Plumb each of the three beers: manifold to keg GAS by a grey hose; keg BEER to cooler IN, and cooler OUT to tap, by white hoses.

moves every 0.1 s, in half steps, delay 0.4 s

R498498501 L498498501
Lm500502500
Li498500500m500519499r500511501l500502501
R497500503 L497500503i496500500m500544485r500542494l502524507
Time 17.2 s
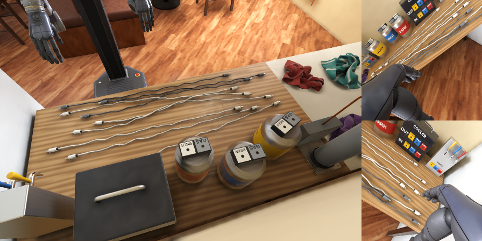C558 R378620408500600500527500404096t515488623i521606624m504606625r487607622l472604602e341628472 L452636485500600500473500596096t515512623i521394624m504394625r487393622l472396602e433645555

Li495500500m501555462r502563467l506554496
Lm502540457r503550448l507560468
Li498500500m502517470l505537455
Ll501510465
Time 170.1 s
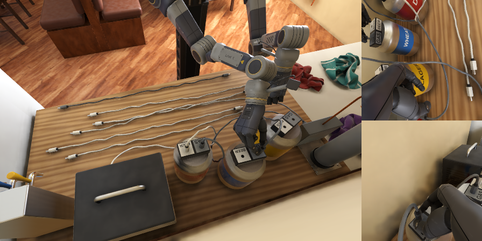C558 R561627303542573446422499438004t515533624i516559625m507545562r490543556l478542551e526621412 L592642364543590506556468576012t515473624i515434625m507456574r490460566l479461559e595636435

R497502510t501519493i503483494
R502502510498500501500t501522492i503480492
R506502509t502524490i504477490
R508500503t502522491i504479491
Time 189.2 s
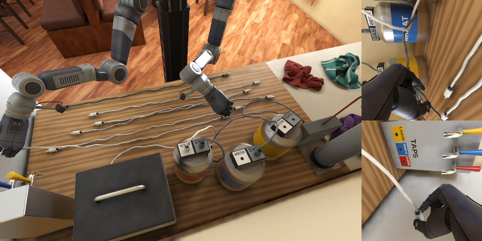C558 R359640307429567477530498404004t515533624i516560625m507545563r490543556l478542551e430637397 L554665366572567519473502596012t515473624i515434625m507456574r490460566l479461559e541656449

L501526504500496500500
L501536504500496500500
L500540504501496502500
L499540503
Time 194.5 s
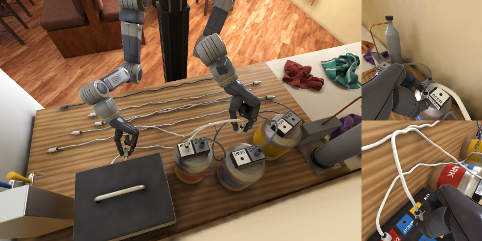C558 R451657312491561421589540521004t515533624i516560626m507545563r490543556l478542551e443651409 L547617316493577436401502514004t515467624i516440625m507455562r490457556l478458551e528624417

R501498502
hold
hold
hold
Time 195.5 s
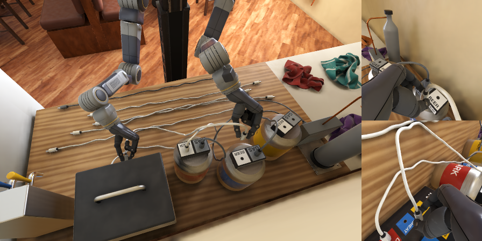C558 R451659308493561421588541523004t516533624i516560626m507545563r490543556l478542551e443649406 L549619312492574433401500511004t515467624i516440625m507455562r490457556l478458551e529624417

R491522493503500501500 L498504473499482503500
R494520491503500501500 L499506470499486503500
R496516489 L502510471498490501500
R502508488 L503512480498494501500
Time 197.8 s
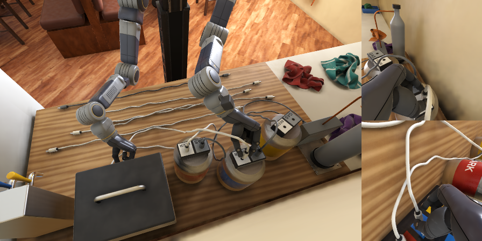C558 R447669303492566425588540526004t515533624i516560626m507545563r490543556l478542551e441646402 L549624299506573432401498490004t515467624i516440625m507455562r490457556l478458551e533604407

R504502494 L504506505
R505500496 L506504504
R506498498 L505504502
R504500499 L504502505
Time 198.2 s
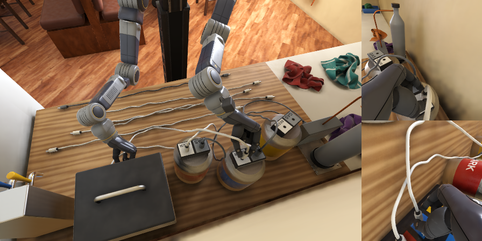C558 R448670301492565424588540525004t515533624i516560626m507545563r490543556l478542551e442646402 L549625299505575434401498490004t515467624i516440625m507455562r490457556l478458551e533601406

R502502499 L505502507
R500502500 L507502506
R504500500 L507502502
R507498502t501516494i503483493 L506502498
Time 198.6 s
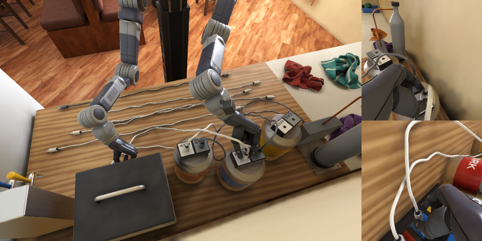C558 R449671300492565424588540525004t515533624i516560626m507545563r490543556l478542551e442645401 L549626299505575434401498490004t515467624i516440625m507455562r490457556l478458551e534601406

R509494501500498500500t502520493i504480492 L499502498t501482494i502516494
R506492500t502523491i504478490 L496502500t501479492i503519492
R501490497t502526490i504476489 L493500505t502476491i504522491
R497494499t502529488i502473487 L493500509t504473489i505525489
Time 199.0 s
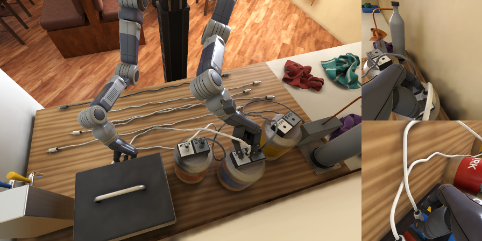C558 R449671300492565424588540525004t515533624i516559625m507545563r490543556l478542551e442645401 L549626299505575434401497490004t516467624i516441625m507455562r490457556l478458551e534601406

R496498500t502530487i501472486 L496502512500500500500t505471487i505528487
R495500498 L501502514t506470486i506529486
R497502497i505472486 L505502513
R499504498500498500500 L510502509502500499500
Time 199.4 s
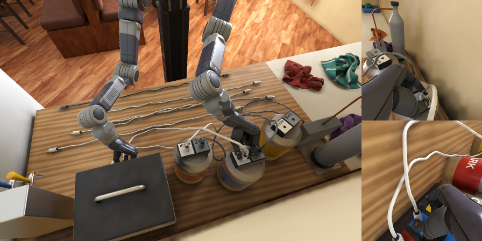C558 R449670300492565424588540526003t516533624i518559625m507545563r490543556l478542551e442645400 L548627298505575434401498489003t513466624i516441625m507455562r490457556l478458551e534598406

R504502499 L510502505
R506500500 L511502500
R507496497501498502500 L509502496
R506494493 L505502496499500498500
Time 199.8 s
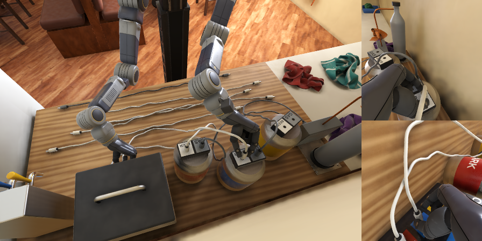C558 R448671299493565425588540527003t515534624i516559625m507545563r490543556l478542551e442644400 L549627300505575434401498490003t514466624i516441625m507455562r490457556l478458551e533603407

R505494490502496499500 L501502497
R504494488502496499500 L498502501
R503494486500496500500 L497504503
R503496490501496502500 L496504506
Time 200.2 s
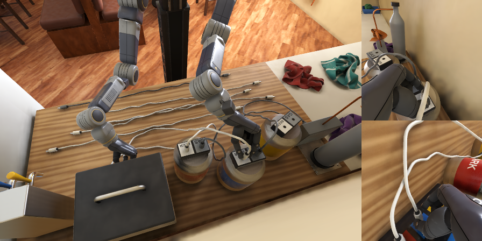C558 R449671299494566425587540528003t516533624i516559625m507545563r490543556l478542551e441644400 L549627299506575434401498490003t516466624i516441625m507455562r490457556l478458551e534601406

R503496490 L497504510
R503498492 L501504508t503471487
R503496497496502500500 L502504506
R503496501496504500500 L504504505
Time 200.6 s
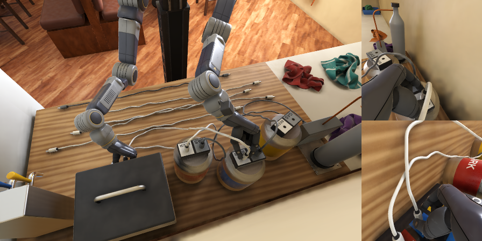C558 R449670298496567426586540531003t517534624i516559625m507545563r490543556l478542551e441642397 L549627299506575434401499490003t516465624i516440625m507455562r490457556l478458551e534599406

R501498502 L505504502502500499500
L507504502
L504504500
Lt501471487
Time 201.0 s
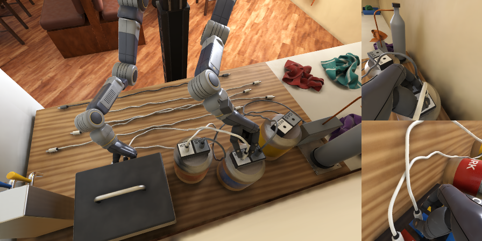C558 R449670298495567426586540530003t517534624i516559625m507545563r490543556l478542551e441642397 L549627300507575434401500490003t516465624i516440625m507455562r490457556l478458551e533602407

L501506504
hold
Rt500529487 L501508504501500497500
L501510504
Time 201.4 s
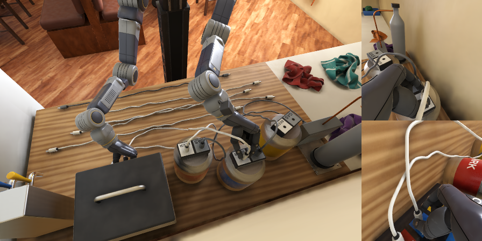C558 R449670298495566425586540530003t517534624i516559625m507545563r490543556l478542551e441642398 L549627299507575434401500490003t516466624i516441625m507455562r490457556l478458551e534601406

hold
hold
hold
L502512506501500497500
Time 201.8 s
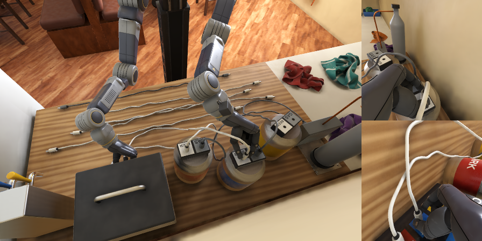C558 R449670298495566425587540530003t516534624i516559625m507545563r490543556l478542551e441642398 L549627299508575434401501490003t516465624i516440625m507455562r490457556l478458551e534601406

L502516506502500495500
L502520506502500495500
L502518506500500496500
L502516506
L504514505503500501500t500471487i506530485
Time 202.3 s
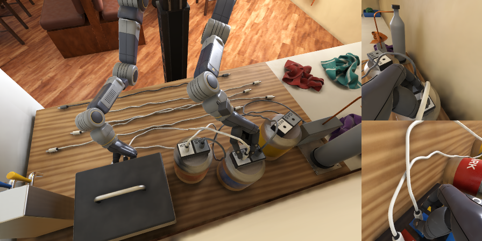C558 R449670298495566425587540530003t516534624i516559625m507545563r490543556l478542551e441642398 L549627299509575434401502490003t516465624i516440625m507455562r490457556l478458551e534601406

L506508504502500506500
L506502504503500507500
L505500502502500506500
hold
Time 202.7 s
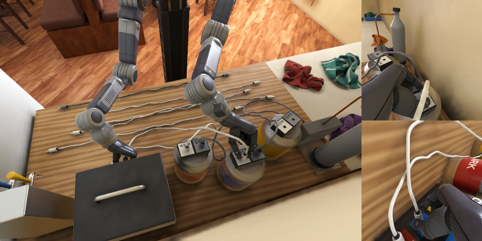C558 R449670298495566425587540530003t516534624i516559625m507545563r490543556l478542551e441642398 L549628299511574434401506490003t516465624i516440625m507455562r490457556l478458551e533601407

hold
hold
R502498499497502499500t500523491i504478490 Lt500478491i504523490
R501500502t500508498i501492498 L503500503501500502500t500492498i501508498
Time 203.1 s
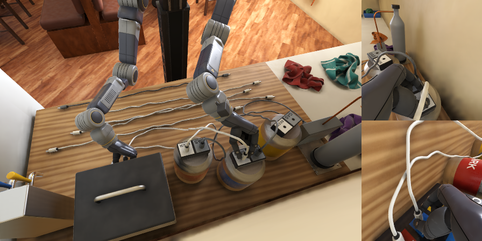C558 R449670298495566425587540530003t516534624i516559625m507545563r490543556l478542551e441642398 L549628299508575434401502490003t515466624i516440625m507455562r490457556l478458551e534601406

R501500502493504498500t500499500i499501500 L503500501499500503500t500501500i499499500
R500502506493504498500t500498500i499502500 L504496500t500502500i498498500
R498502516493504498500t500498500i499502500 L503486501t500502500i499498500
R493502526 L503472501498500501500t501501500
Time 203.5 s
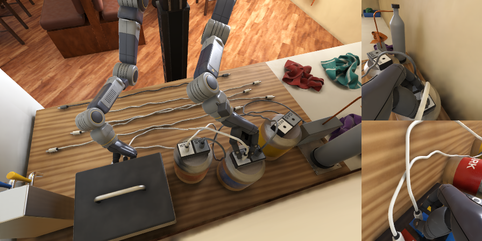C558 R449670298494566425587540528003t516533624i518559625m507545563r490543556l478542551e441643398 L549628299508575434401502490003t515466624i518440626m507455562r490457556l478458551e534601406

R493500531497502499500 L501470504
R495498526 L500476506
R499498513m500500501r500499501l500500501 L502486506m500500501
Rm500499505r500498504l500500503 Lm500500502r500500503l500500503
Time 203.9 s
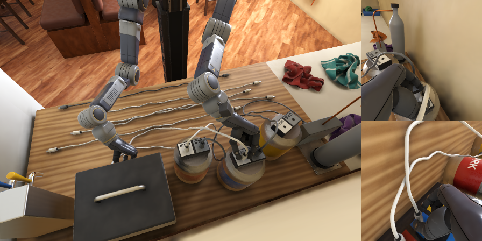C558 R448671300493562422588540524008t515530624i516562626m507545563r490543556l478542551e442646402 L549626298507575434401500490007t514469624i515438626m507455562r490457556l478458551e534599406

Ri500501500m500499504r500499503l500499503 Lm500501507r500501504l501502505
Rt500504500i501495500m500499510r500498509l501498507 L502498506t500497501i501505500m499501511r500503509l501503508
Rt500505500l501498506 Lm499501509
Lt499496500
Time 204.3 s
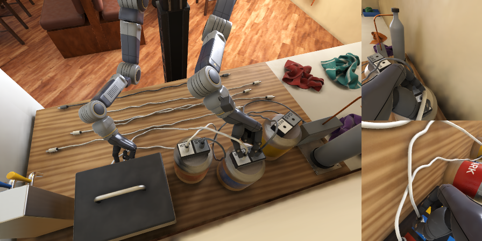C558 R447671304493562421589540523008t515530624i515562626m507545563r490542556l478542552e442649406 L549622298507575434401500490008t515469624i515437626m507455563r490457556l478458551e534597406

Rt500503499i500496499 Lt500496499i500505499m500500501
Rt500507498i501492497m500500499r500501498l500500499 Lt500498500i500501500
Rt501511496i502487495m500500497r500500497l500500497 L502500506t500499500
R502498499t501513496i502486495l501500497 L502502506t500499500
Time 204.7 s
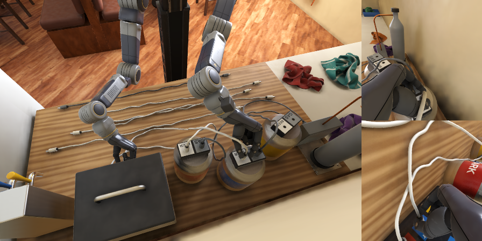C558 R447671304493562422588540524001t515534624i516558626m507543573r490540566l479539559e442649406 L549622298507575434401500490002t515467625i516441626m506456574r490460565l479461559e534597406

R502498495m500500497r500500497 L502506506
R505496490498500501500m500500497r500500497l501501498 L502512506
R507496484m500500497l500500498 L504518505
R507494480t500511497i502489496m500500497r500500497l500500498 L504524505i499499500
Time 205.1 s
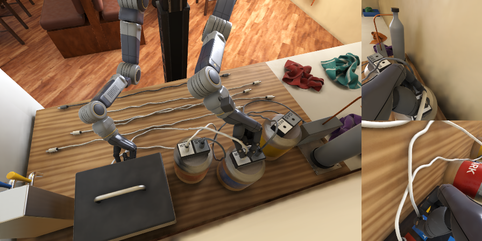C558 R447671304493562422589540524000t516537624i516556625m507543572r490540564l479539557e442649406 L549623298507575434401500490000t515464625i516443626m506456574r490460566l479461559e534597406

R508492476t500510497i502490496m500500497l500500498 L503530503
R508490471t499509497m500500497r499500497l500501498 L503536503t498499500
R509488468i501491497m500500497r499501498l500501498 L505536502t496498500i500502499
R508486467t498511496i501489496 L504524500t496496499i500504499
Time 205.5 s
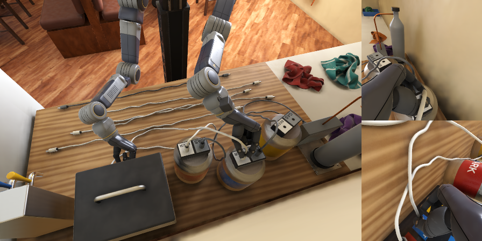C558 R447671303493562422588540524000t517537624i516555625m507544568r491540560l479539555e442648405 L549624299507573433401501490000t517464625i517443626m506456574r490460566l479461560e534599406

R508486465t497513496i501488496m500501498r500501499l500501499 L504520500i500504498
R506488461r500501499l500501499 L506520498t497494498
R507492467 L507516497t497493497i500505498
R507492469r500501499 L508510499t498491497
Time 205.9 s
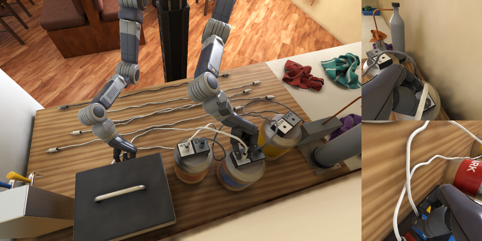C558 R448671302493564423588540525000t520536624i518555624m507544565r490540558l479540552e442647403 L549629299507574433401500490004t516467626i515440626m506456574r490460566l479461560e534601406

R507490469r500501499 L506510500t500489497i501504499
R507488469 L505510502t501485496i502509497m500500497r500499498l500500498
R505486468 L503510501t501480494i502514495r500500497l501500497
R502486467 L500510500m500500497r500500497
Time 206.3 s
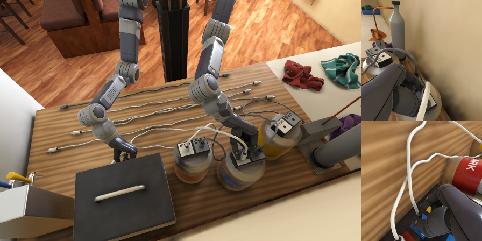C558 R449670301493563423588540525000t519536624i518555625m507545563r490541557l478541551e442646402 L549630300507574433401500490005t515469625i516441625m506456574r490460566l479461560e535602406

R502488467 L501508497m500500497r500500497l501499497
R500490468 L500508496m500500497r500500497
R502490467 L503508497m500500497r500500497l500500498
R505490468 L506508498t500482494m500500497r500500497l500500498
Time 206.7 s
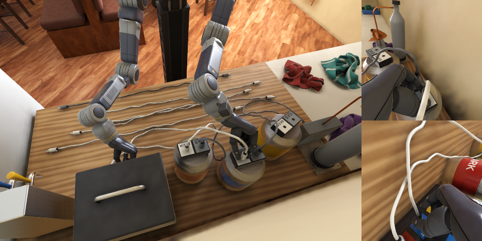C558 R449670301493564423588540525000t520536624i518555625m507545563r490542556l478542551e442646402 L549630300507574433401500490004t516467625i516441625m506456572r490460563l479461557e534604407

R507490467
Lm500500497r500499498l500499498
hold
Lt499482494m500500497r499499498l500499498
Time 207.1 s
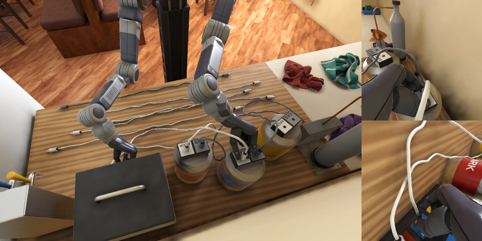C558 R448670301493564423588540525000t520536624i518555625m507545563r490542556l478542551e442645402 L549630300507574433401500490004t516467625i516441625m506456568r490460560l479460554e534602406

Lt500486496i502511496
L504506500t500495499i501504499m500500501r500500501l500500501
L501502504t500501500i500499500
L501500504t500502500i500498500
L502500499500502500500t499503500i499497500
L502496493500512500500
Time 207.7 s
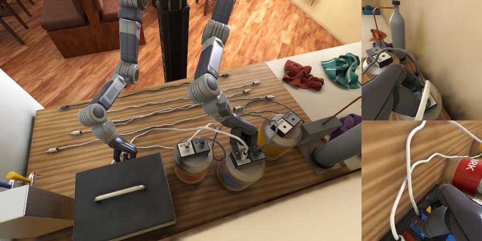C558 R449670301493564423588540525000t520536624i518555625m507545563r490542556l478542551e442645402 L549630300507574433401500490004t516467625i516441625m506456564r490459557l478459551e534603406

L505490490501518502500m500500502r500501502l500501501
L505480491501516502500t500500499m500501505r500502503l501501504e492518507
L505472491500510500500t499499499m500501505
L502474495m500500505r500500502l500501504
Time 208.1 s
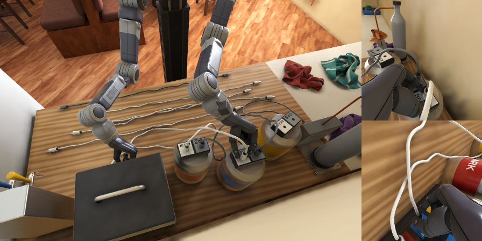C558 R449670301493564423588540525000t520536624i518555625m507545563r490542556l478542551e442645402 L549630301507574433400500490007t516470625i516439625m506456565r490459558l478459553e534605407

L502478495m500500502r500500502
Lm500500502r500500502l500500502
L503500497m500500502r500500502
Lr500500502l501500501
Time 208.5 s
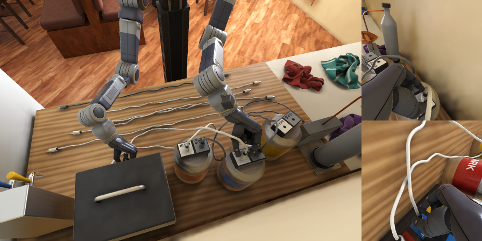C558 R449670301493564423588540525000t520536624i518555625m507545563r490542556l478542551e442646402 L549625300499574433400500502009t516471625i515437626m507457570r490461561l479460556e533609409

Lt500495500i501505500r500499503
hold
Lt500495500i501505500
Lt500495499i500505499r499500500
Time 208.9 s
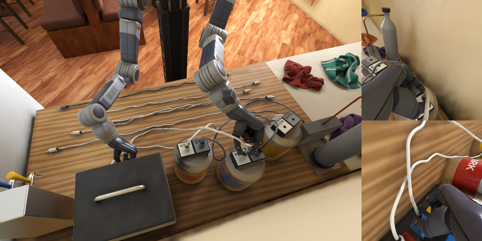C558 R449670301493564423588540525000t520536624i518555625m507545563r490542556l478542551e442646402 L549622300499574433400500502008t515470624i515437626m507457573r490461564l479461559e533608408

Lt500498500i500501500
hold
hold
L502506495
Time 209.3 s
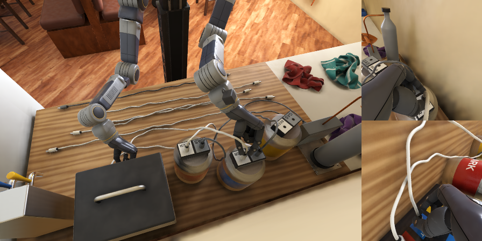C558 R449670301493564423588540525000t520536624i518555625m507545563r490542556l478542551e442646402 L549622300499574433400500502001t515465624i516442626m507457574r490460566l479461559e533608408

L502510495
L505514496
L505520496
L503524497
L503530497
L505536496t498499499i499500500
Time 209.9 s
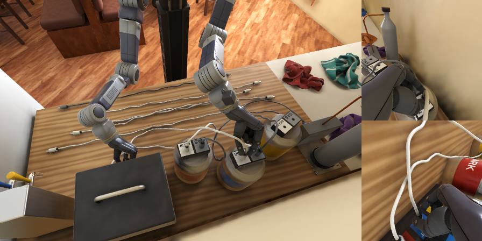C558 R449670301493564423588540525000t520536624i518555625m507545563r490542556l478542551e442646402 L549623300499574433400500502000t515464625i516442626m507457574r490460566l479461559e533608408

L505542496
L505548496t497498499
L503552497t496498500
L503556497t496498499i499501499
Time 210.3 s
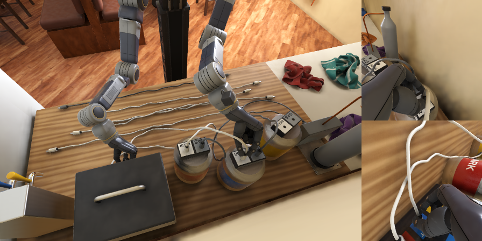C558 R449670301493564423588540525000t520536624i518555625m507545563r490542556l478542551e442645402 L549624300499573432400500502000t517465625i517443626m507457574r490460566l479461559e533609409

L507550495t493493498i501509497m500500499r500499499l500500499
Lt501489497i502511497m500500497r500500497l500500498
Lt503487496l500500497
Lt504486496i502510497m500500497r500500497
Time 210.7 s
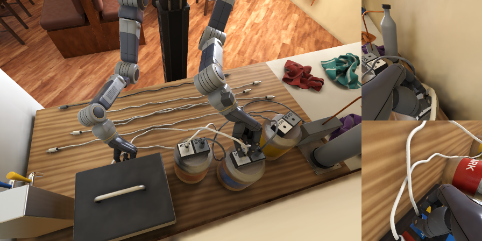C558 R448670301493563423588540525000t520536624i518555625m507545563r490542556l478542551e442645401 L549627300499573432400500502004t521467625i515439626m507457574r490460566l479461559e533611409

Lt503485495i501511496m500500497r500500497l501499498
Lt501492498i500506498m500500499r500500499l500500499
L503506497t499500500i500500501m500500502r500500502l500500501
Lt499502500i500498500m500500502r500500502
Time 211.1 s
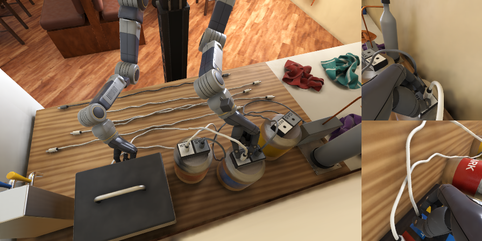C558 R449670301493564423588540525000t520536624i518555625m507545563r490542556l478542551e442646402 L549630300499574433400500502003t517467625i516442626m507456571r490460563l479461557e533613410

Lt500503500i500497500
L503504490t500503500i500496500
L502498484t500503500i499496500
L502486482
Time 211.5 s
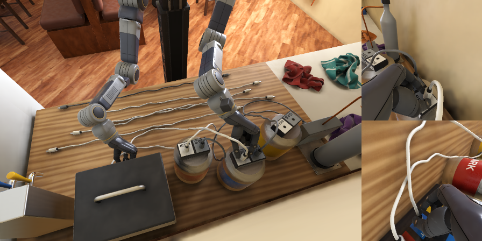C558 R449670301493564423588540525000t520536624i518555625m507545563r490542556l478542551e442646402 L549630301499574433400500502004t517468625i516441626m507456571r490460563l478461556e533613410

L503472486t500499500i500498500m500500501r500500501l500500501
L503470490t499498500i500499500m500500502
L502476493r500500502l500500502
L502486495m500500502
